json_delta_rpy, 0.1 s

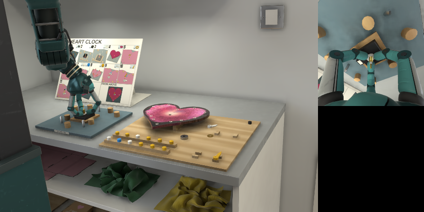R 423 308 888, 0 0 -100, -51 86 0, 16, tips 0 -17 136, 14 8 136, -13 7 135. Base. Camera -411 -641 1314, 77 55 -32, 56 -82 -7

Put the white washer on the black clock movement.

{"arm": {"grip": 0.01, "index": {"index_x": -0.9, "index_y": -0.9, "index_z": -0.9}}}
